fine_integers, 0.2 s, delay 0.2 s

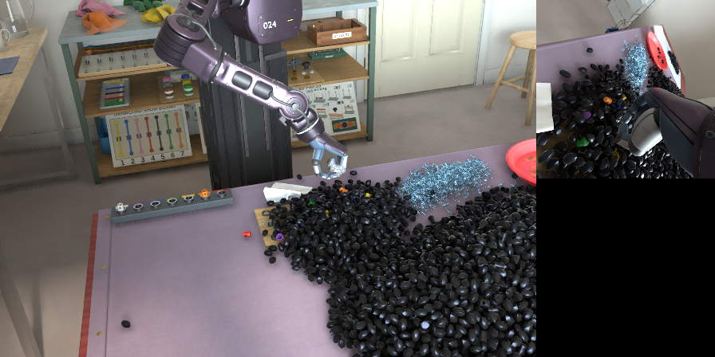R 491 -115 86, 20 -20 -96, 29 95 -14, 0, tips 15 31 90, 16 44 92, 6 36 59, -8 34 52, -18 33 47. Base. Camera 1402 -781 733, -76 42 -49, 52 85 -7
49071,-11516,8649,4009,28717,-2494,0,1476,3062,9048,1572,4444,9192,551,3634,5880,-824,3448,5218,-1794,3332,4675,0,0,0

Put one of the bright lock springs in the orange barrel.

44409,-16704,8591,5339,25897,-4232,0,1512,3281,8947,1599,4221,9058,547,3642,5901,-830,3455,5234,-1770,3330,4670,17,-1,3
